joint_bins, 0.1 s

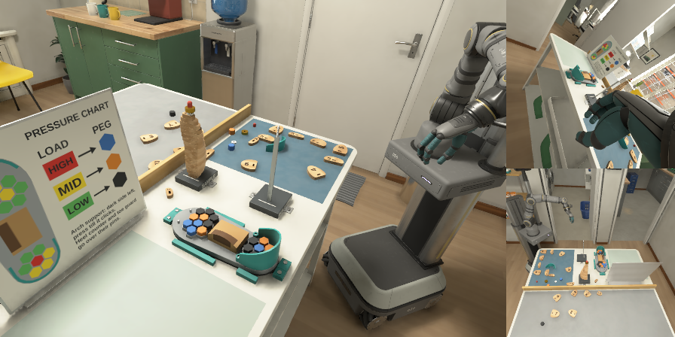R joints -29 13 24 90 -47 69 82, 439 278 222, 6 -4 -100, 96 -28 7, 25, tips 12 21 104, 18 59 105, 3 58 105. Torso joints 513. Base. Camera 1068 690 596, -32 -75 -58, -94 34 7

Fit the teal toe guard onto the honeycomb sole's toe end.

128 128 128 128 128 128 128 80 128 128 128 128 128 128 128 128 128 128 128 105 138
